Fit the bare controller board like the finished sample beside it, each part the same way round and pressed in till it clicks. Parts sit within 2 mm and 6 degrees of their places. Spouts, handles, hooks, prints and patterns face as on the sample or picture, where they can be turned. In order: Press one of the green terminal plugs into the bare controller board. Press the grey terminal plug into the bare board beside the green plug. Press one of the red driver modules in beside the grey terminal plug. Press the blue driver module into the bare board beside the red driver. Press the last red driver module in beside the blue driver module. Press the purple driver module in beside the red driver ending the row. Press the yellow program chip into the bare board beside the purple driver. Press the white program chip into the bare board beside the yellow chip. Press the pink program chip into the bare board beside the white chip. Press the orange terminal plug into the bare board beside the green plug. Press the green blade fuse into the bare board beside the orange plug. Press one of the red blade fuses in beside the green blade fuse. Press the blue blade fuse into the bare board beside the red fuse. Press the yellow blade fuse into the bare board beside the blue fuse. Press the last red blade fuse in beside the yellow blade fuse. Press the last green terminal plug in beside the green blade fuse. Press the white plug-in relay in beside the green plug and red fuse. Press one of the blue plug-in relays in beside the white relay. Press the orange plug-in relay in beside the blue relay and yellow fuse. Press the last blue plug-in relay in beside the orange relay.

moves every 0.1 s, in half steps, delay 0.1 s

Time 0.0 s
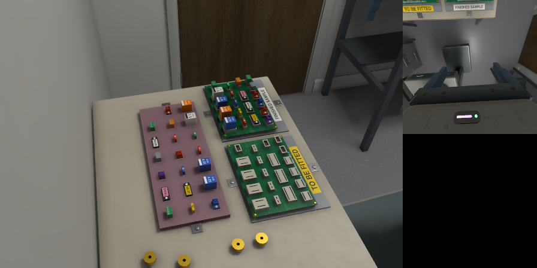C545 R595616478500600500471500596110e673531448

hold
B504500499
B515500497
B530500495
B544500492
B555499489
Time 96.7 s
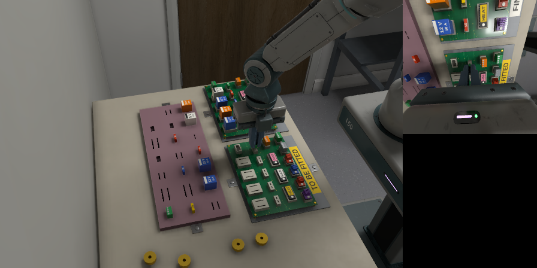C545 R535677420500600501597500523004e584551391

R500536500
R500526500498500500500
R500512500
R500504500
R500498500
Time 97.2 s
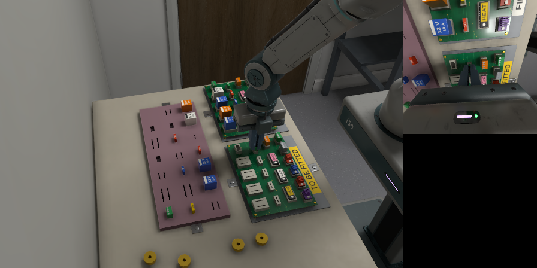C545 R535679420500600500597500523004e582552392

R500498500500500500500
hold
hold
R500496500500500500510
hold
hold
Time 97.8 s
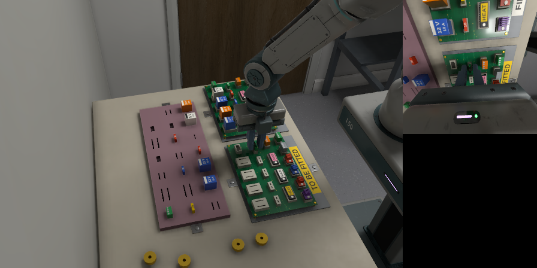C545 R535678420500600500597500523014e582552392

hold
R500498500
R500486500
R496472499
R476474498
R450484498
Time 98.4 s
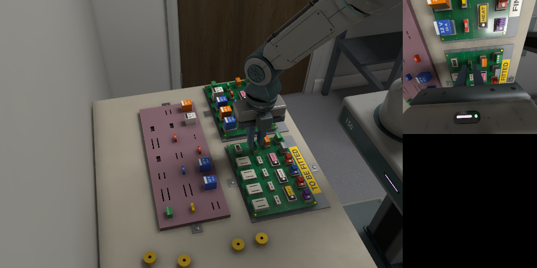C545 R534675420500600500597500523014e584550392

R417496498
R395498498e442550481
R385500499
R387500497
R410500496
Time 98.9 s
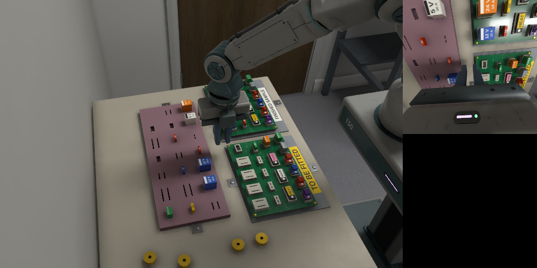C545 R511674419500600500597500523014e574559389

R438500499
R468500499
hold
hold
hold
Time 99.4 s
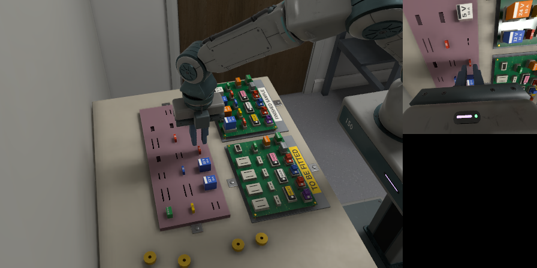C545 R500674419500600500597500523014e566566389

hold
R500522500
R500542502
R500546502
R500530502
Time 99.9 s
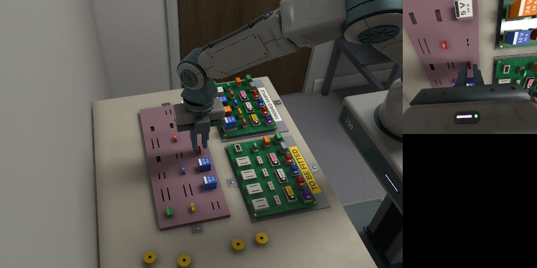C545 R500679419500600500597500523014e565568389

R502514500
R500506500
hold
hold
hold
R500500500500500500486
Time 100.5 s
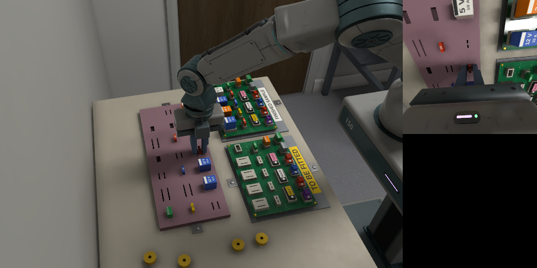C545 R500682419500600500597500523014e563570389

R500502500
hold
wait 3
R500482500
R502464498
R515452496
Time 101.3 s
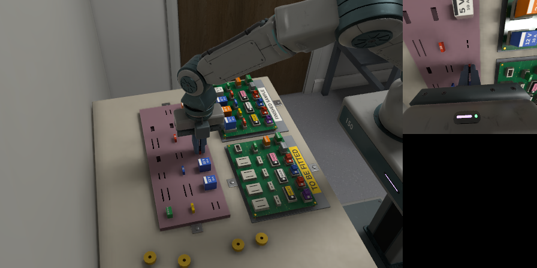C545 R500681419500600500597500523004e563569389

R533458493e536468491
R559470487e548462487
R580484480
R594494478
R599498477
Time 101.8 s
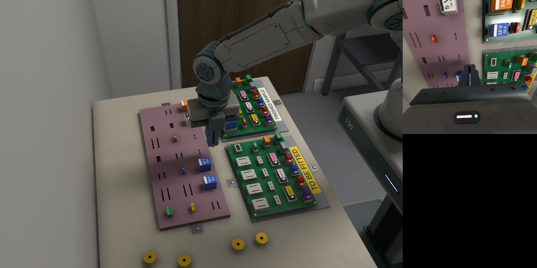C545 R510672417499600500597501523004e574560387

R599500477
R595500476
R578500481
R554500488
R527500494
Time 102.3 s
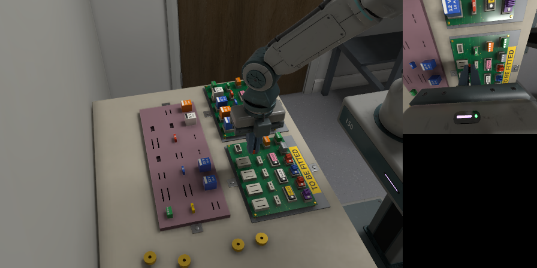C545 R533672411499600500597501523004e590549388

hold
hold
hold
hold
R500516500
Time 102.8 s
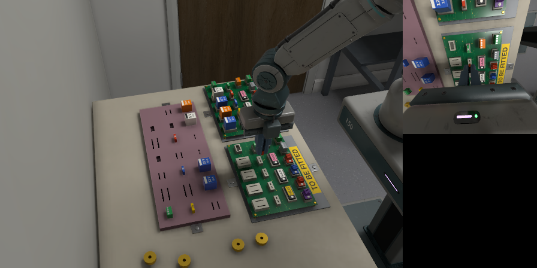C545 R537672410500600500597500523004e592548388

R498530500
R500532500
R500522500
R502528502
R500536500e473522490
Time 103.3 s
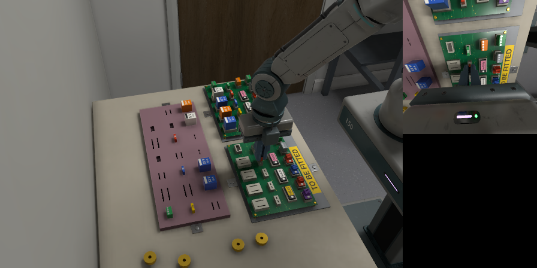C545 R537678410500600500597500523004e588551388

R500526500
R500512500
R500506500
R500498500
hold
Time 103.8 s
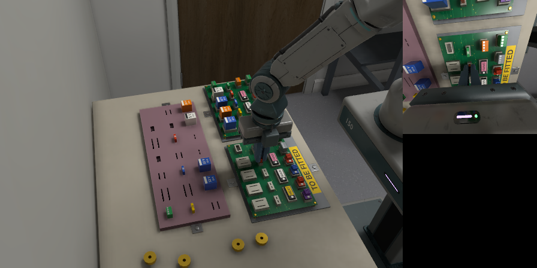C545 R537679410500600500597500523004e587552387

hold
R500498500500500500510
hold
hold
hold
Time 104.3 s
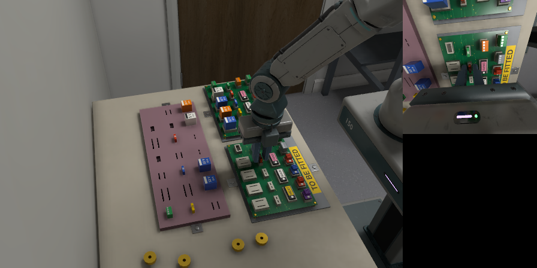C545 R537679410500600500597500523014e587552387

R500496500
R500486500
R496474499
R476474496
R449482492
R417492487
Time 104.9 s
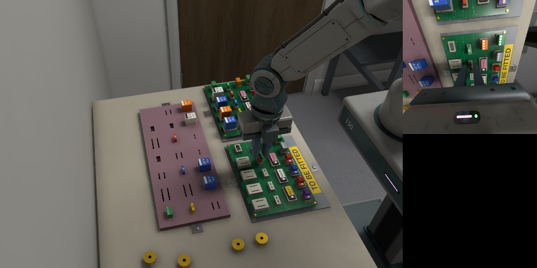C545 R535675410500600500597500523014e589550387

R395498484
R383500482
R381500482e434562482
R381500482
R387500483
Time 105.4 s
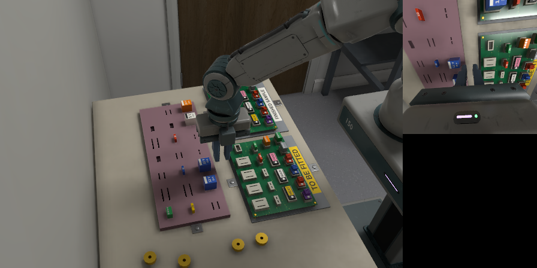C545 R510674406500600500597500523014e576562383

R409500486
R437500490
R469500493
hold
hold
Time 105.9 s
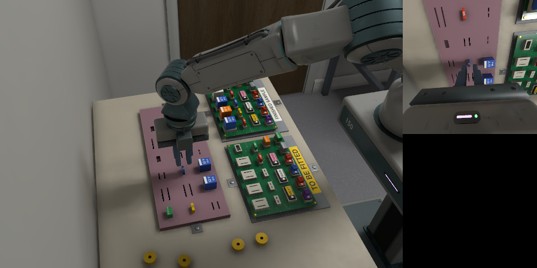C545 R490674403500600500597500523014e565573383

R502498502500500500500
hold
hold
R500500500
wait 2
R500524500
R500544500
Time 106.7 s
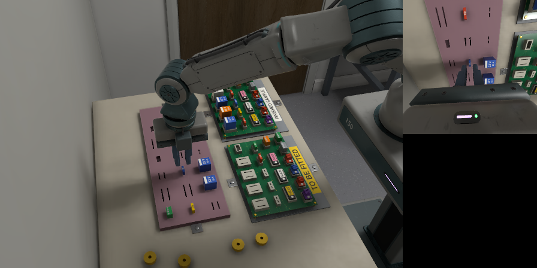C545 R490674403500600500597500523014e565573383

R500546500
R498530500
R500514500
hold
hold
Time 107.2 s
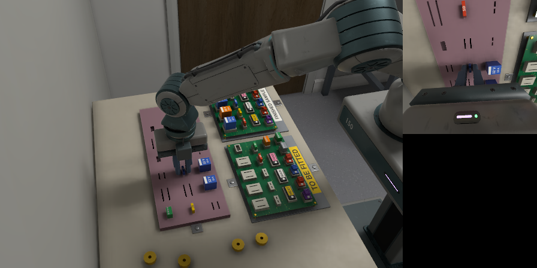C545 R490682403500600500597500523014e562577382

hold
R500500500500500500486
R500502500
hold
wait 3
R500482500
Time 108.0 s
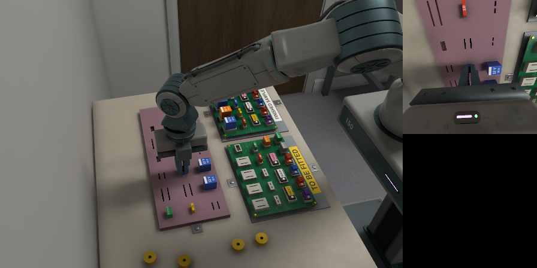C545 R490682403500600500597500523004e562577382

R504464501
R514452500e527472496
R533456499
R559468497
R583482497
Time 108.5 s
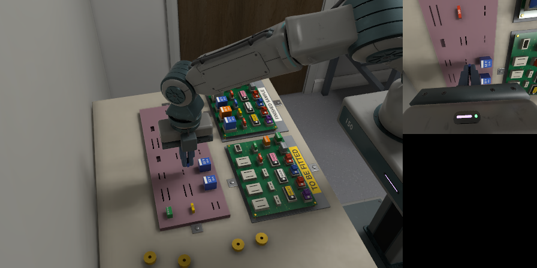C545 R494673402500600500597500523004e566572382

R600494495
R602498495
R602500495e565452496
R604500496e565454500
R604500494e566456506
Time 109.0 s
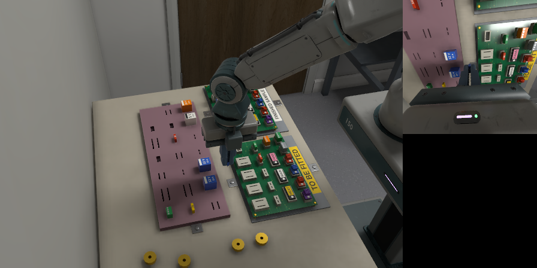C545 R519672402500600500597500523004e582558381

R600500495e563458512
R579500498e549468511
R555500498e533478507
R527500498
R510502500
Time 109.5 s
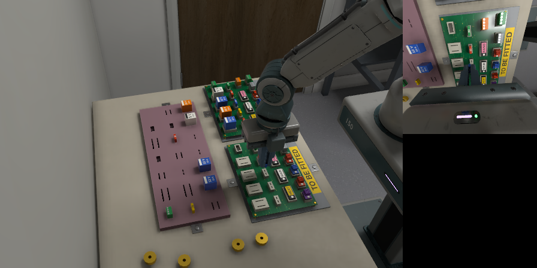C545 R539672401500600500597500523004e595549384

R500500500
hold
hold
R500500500
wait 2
R500516500
R500530500
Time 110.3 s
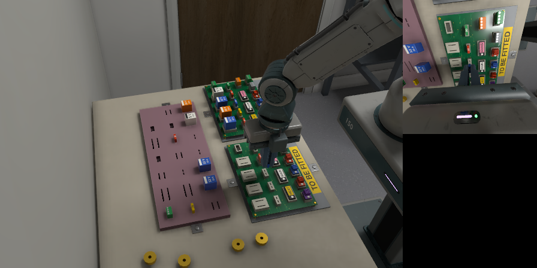C545 R539672401500600500597500523004e596549384

R500532500
R500522500
R500528500
R500536500
R500526500
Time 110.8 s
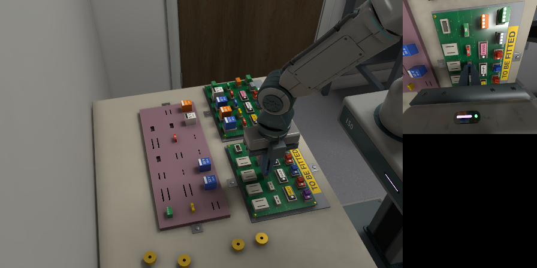C545 R539678401500600500597500523004e592552382

R500512500500500500500
R500504500
R500498500
hold
hold
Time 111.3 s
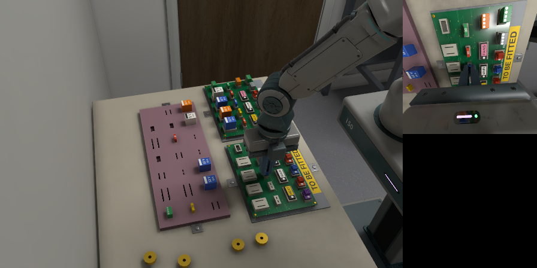C545 R539679401500600500597500523004e591552383

R500496500500500500510
hold
hold
R500500500
R500498500
R500488500
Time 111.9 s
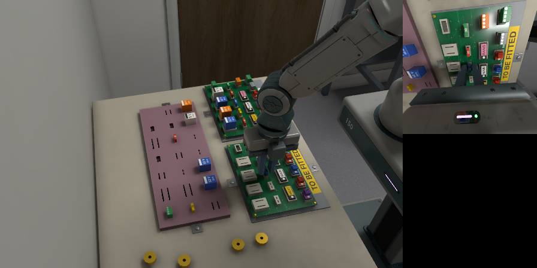C545 R539678401500600500597500523014e592552383

R498474498
R483474489
R463482480
R438492466
R422498456e471540465
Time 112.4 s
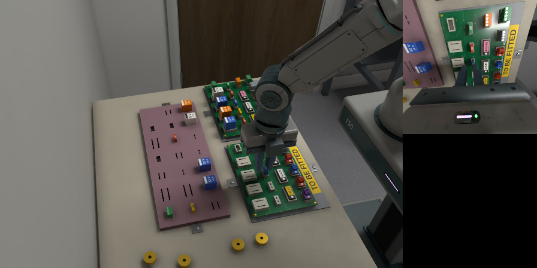C545 R536674399500600500597500523014e593551382

R416500451e463548462
R414500451e460550468
R414500453
R414500453
R414500451
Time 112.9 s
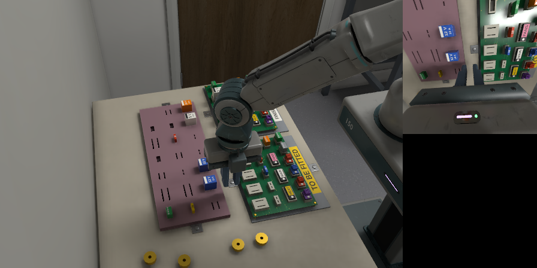C545 R515674387500600500597500523014e584562374

R418500453
R433502463
R453500475
R478500486
R493498495
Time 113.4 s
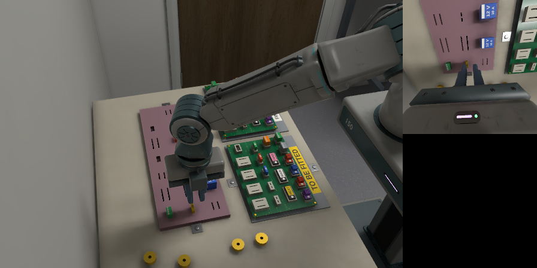C545 R497674377500600500597500523014e574573371

hold
hold
hold
R500522500
R500544500
R500548502
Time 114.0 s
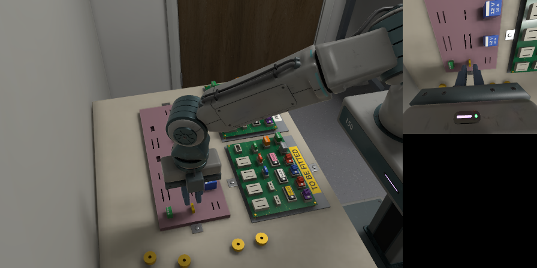C545 R496675376500600500597500523014e574574371

R500530500
R500512500
hold
hold
hold
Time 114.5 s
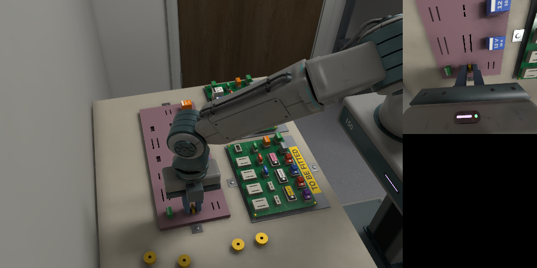C545 R496682376500600500597500523014e571578371

R500502500500500500486
hold
hold
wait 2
R500484500e509496495
R504464501
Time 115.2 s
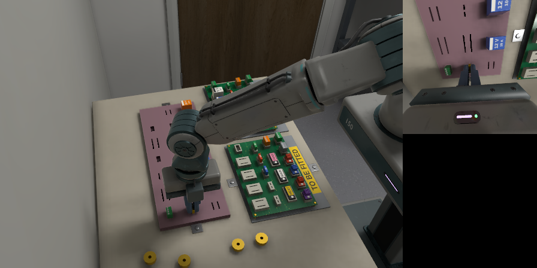C545 R496682376500600500597500523004e571578371

R514452504
R531456511
R554470520
R577484526
R591494530
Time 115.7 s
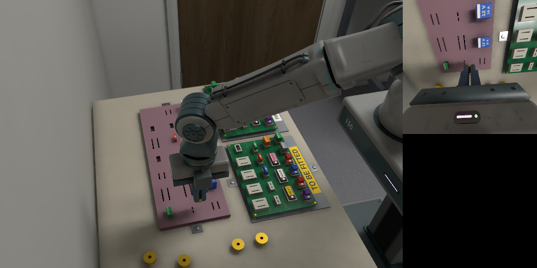C545 R502673378500600500597500523004e578570371

R594498531
R594498531e557452513
R594498531e556454515
R594500531e554456520
R592500530e551458526
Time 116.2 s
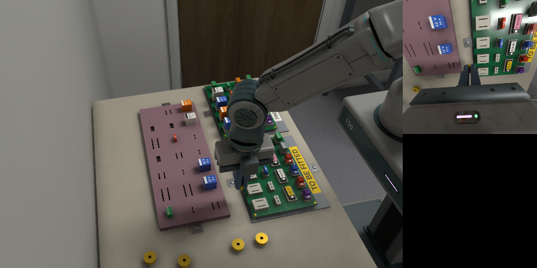C545 R525672385500600500597501523004e592557375

R575500526
R552500518
R525500510
R508500503
hold
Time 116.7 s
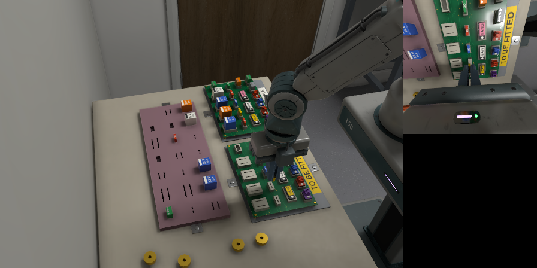C545 R541672391500600500597500523004e601549380

hold
hold
R500516500
R500532500
R500532500
R498522500
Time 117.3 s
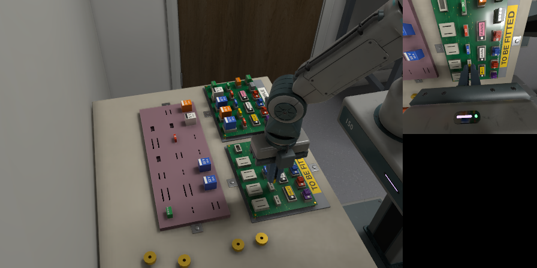C545 R542675391500600500597500523004e599551379

R500526500
R500536500
R500526500
R500512500
R500506500
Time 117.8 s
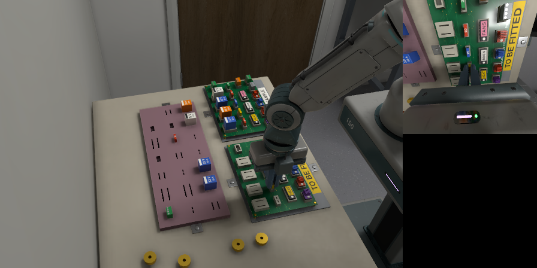C545 R541679391500600500597500523004e596553378

R500498500
hold
hold
hold
hold
R500498500500500500510
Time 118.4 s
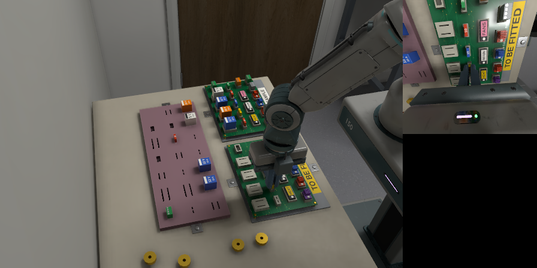C545 R541679391500600500597500523004e596552378

hold
hold
hold
R500492500
R500480500
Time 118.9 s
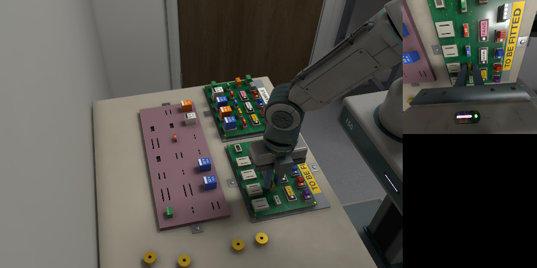C545 R541679391500600500597500523014e596552379

R489474508
R470478522
R446486538
R421494553
R407500563e428532509
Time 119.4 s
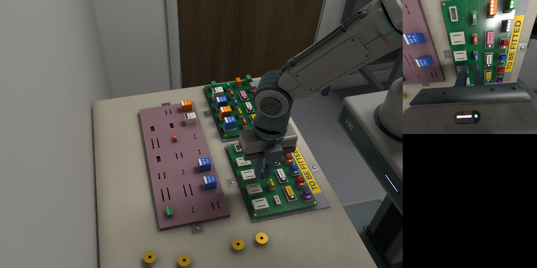C545 R534674396500600500597500523014e595551381

R403502566e424538511
R403500566
R405500566
R405500566
R405500564
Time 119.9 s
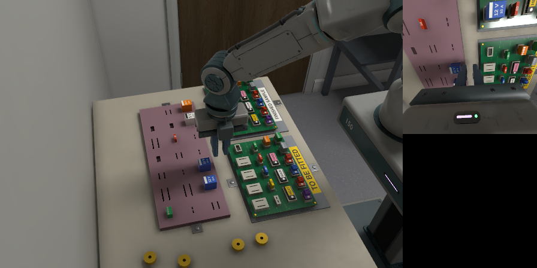C545 R510674412501600500597499523014e576561385

R403500564
R403500566
R416500558
R437500545
R464500525
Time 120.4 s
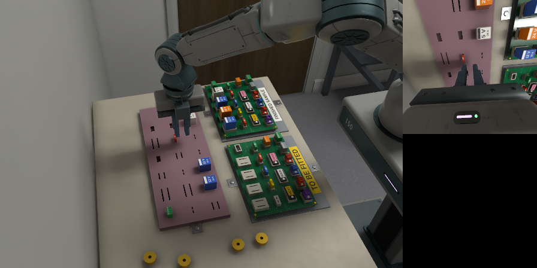C545 R487674427501600500597499523014e558572394

R482500511
R496500501
hold
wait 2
R500522500
R500542500e489522492
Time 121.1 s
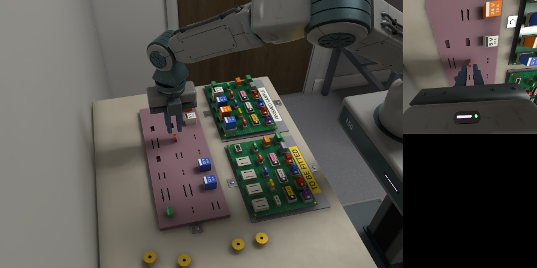C545 R484674430500600500597500523014e555575397

R502546500
R500530500
R502514500
hold
hold
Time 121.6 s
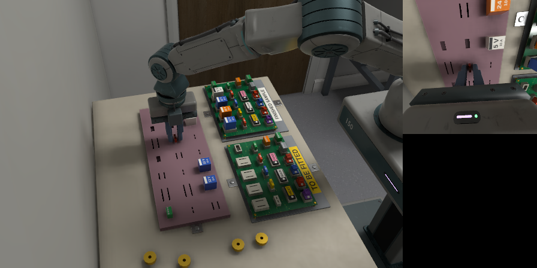C545 R484682429500600500597500523014e552579396

hold
R500500500500500500486
R498502500
hold
R500502500
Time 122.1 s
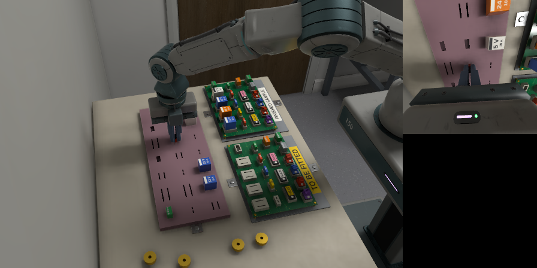C545 R484682430500600500597500523004e552579396

hold
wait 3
R500482500
R502464498
R511450492
R528452478
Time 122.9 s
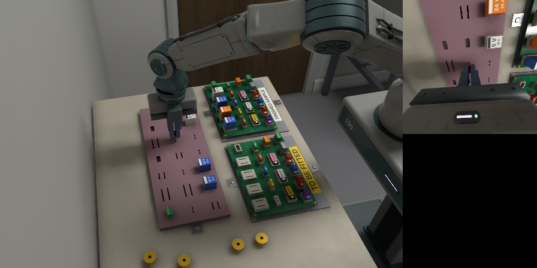C545 R484677429500600500597500523004e553578397

R551468457
R574484440
R586496430e568454452
R588498426500500500500e572458452
R588500426
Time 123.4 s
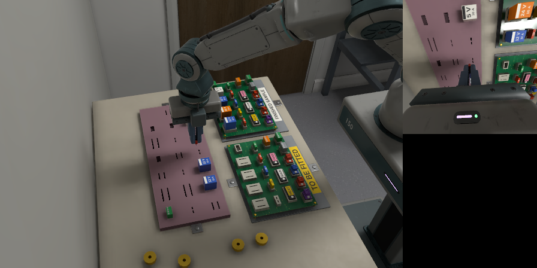C545 R500672417500600500597500523004e566566389

R588500428
R588500428
R588500428
R588500428
R590500429
